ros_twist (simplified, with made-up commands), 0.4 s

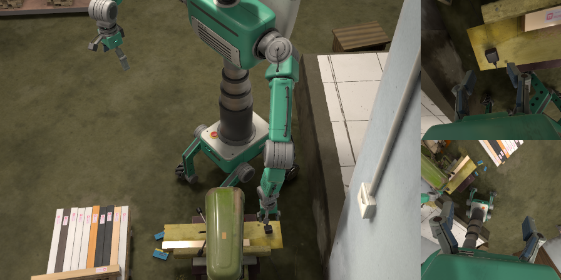R 507 -68 1137, 0 0 -100, 0 -100 0, 116. L 217 466 375, -4 4 -100, 79 -61 -6, 62. Base. Camera 1058 1236 2330, -37 -51 -77, -77 63 -5

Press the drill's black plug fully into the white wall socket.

right_twist: {linear: {x: 0.000, y: 0.000, z: 0.000}, angular: {x: 0.00, y: 0.00, z: 0.00}}
right_gripper: {position: 0.116}
left_twist: {linear: {x: -0.002, y: 0.000, z: -0.100}, angular: {x: -0.14, y: -0.02, z: 0.16}}
left_gripper: {position: 0.062}
cmd_vel: {linear: {x: 0.000, y: 0.000}, angular: {z: 0.000}}
